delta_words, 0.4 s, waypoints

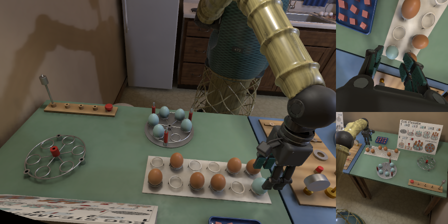R 304 444 307, 0 100 0, -2 0 100, 53. Base. Camera 541, 4 62 78, 100 -6 0

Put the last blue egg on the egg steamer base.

R left 1 down 54 tipaway 0
